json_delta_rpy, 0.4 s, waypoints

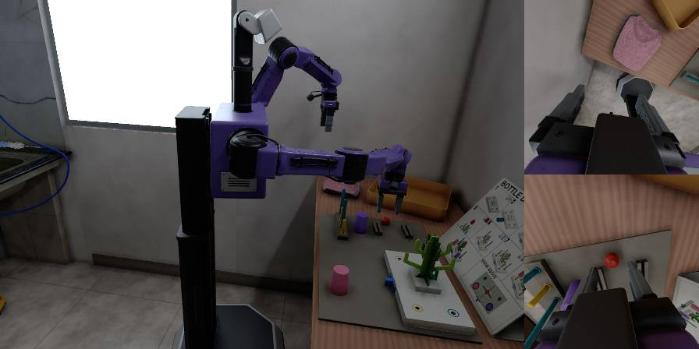R 602 3 70, 0 0 -100, 98 -20 0, 55. L 428 402 291, 0 0 -100, 0 -100 0, 94. Base. Camera 71 -1102 639, 4 93 -37, 100 -3 3

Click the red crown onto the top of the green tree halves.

{"right": {"position": {"x": 0.0, "y": 0.2, "z": -4.4}, "rotation": {"roll": 0.1, "pitch": -0.2, "yaw": 0.0}}, "left": {"position": {"x": -0.3, "y": 0.1, "z": -0.1}}}
